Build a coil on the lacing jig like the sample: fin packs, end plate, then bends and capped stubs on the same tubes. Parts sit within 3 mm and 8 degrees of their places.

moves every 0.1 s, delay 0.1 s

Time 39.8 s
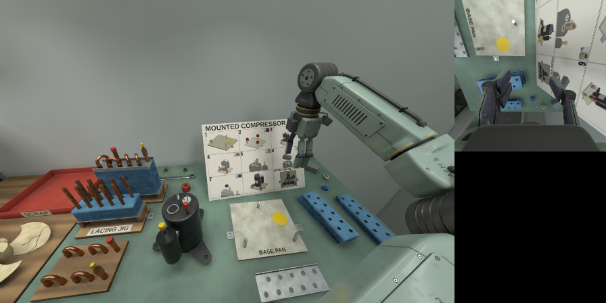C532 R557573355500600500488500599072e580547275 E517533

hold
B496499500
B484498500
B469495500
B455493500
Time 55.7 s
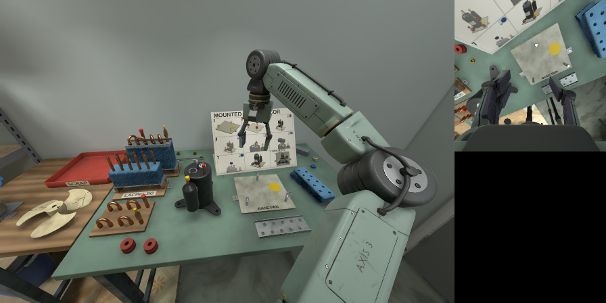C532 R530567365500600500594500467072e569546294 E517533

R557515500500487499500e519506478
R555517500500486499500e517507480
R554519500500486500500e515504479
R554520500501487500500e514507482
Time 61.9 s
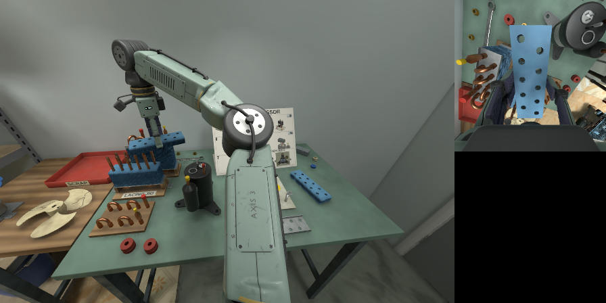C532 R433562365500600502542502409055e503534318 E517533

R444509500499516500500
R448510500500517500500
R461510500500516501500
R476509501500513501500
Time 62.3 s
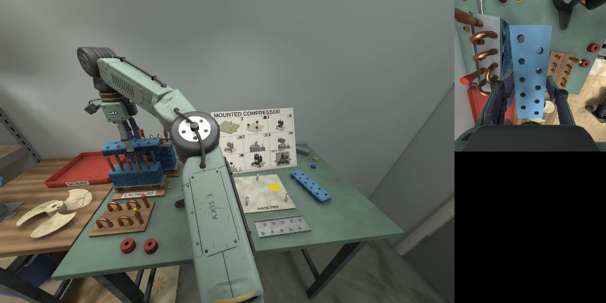C532 R412566365501600500519500402055e480538316 E517533

R489507501500508501500
R497505501500503500500
hold
hold
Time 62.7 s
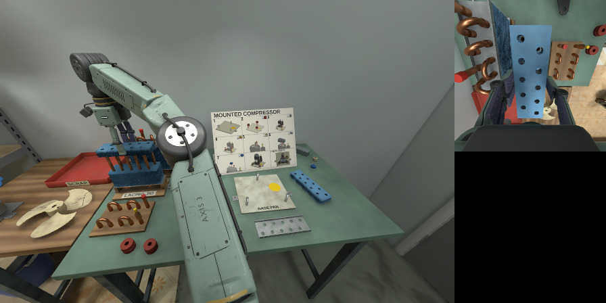C532 R409568365500600500512500401055e477540316 E517533

hold
R500502500
R500505500
R500507500
R500507500499501500500
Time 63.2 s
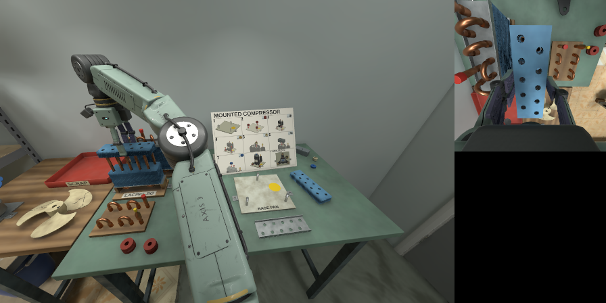C532 R409570365500600500512500401055e478540317 E517533

R500508500
R500511500500500500500e506501502
R500521500e511503505
R500529500
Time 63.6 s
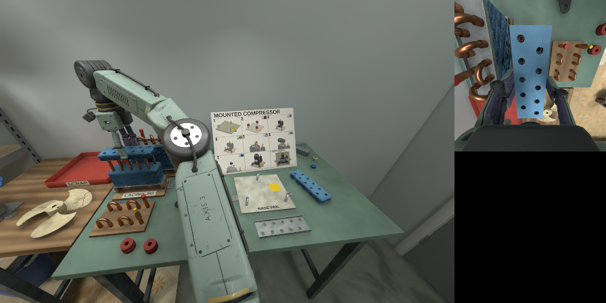C532 R409573365501600500511500401055e481541318 E517533

R500530501
R500524501
R500515500
R500507499
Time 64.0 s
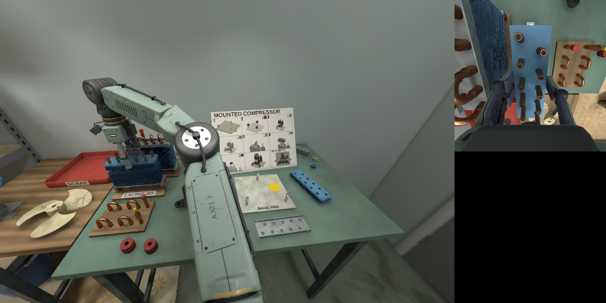C532 R409585365501600500511500401055e484545322 E517533

R500502499
hold
R500500500
hold
R500500500500500500511
hold
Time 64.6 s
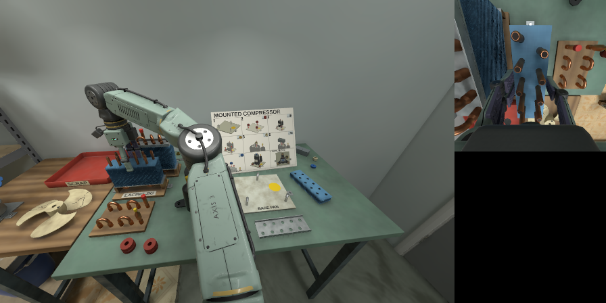C532 R409586365501600500511500401055e485546322 E517533

R500499500
hold
R500496500
R500487500
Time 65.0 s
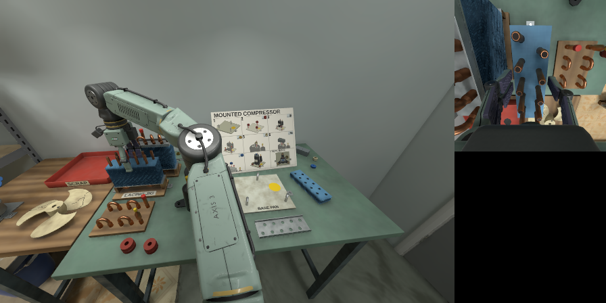C532 R409586365501600500511500401066e485546322 E517533

R500476500
R500467500500499500500
R503465500500497500506e488485489
R513471502500492500500
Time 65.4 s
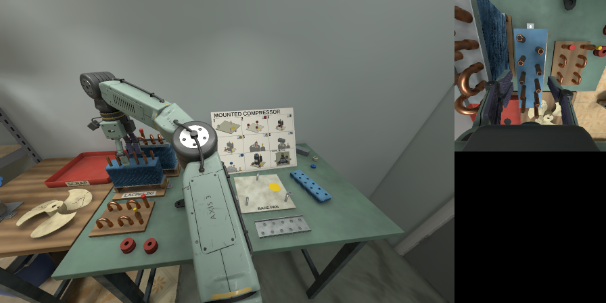C532 R409575365500600499512499401066e480541318 E517533

R525480505500487500500
R540485508500483500500
R551488510500482500500
R557491510500483500500e551492503
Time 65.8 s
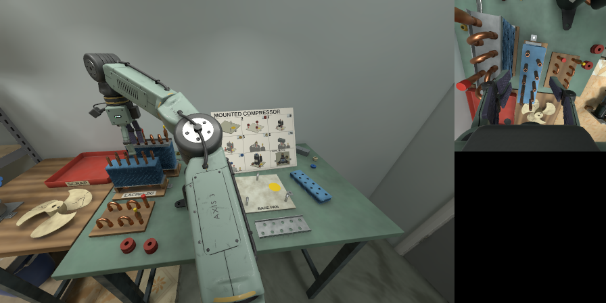C532 R421566367500600500532500405072e493538319 E517533

R557493509500484500500e549493500
R556495508500485500500e547496498
R557496508499485499500e544499497
R558497508499486499500e543501495
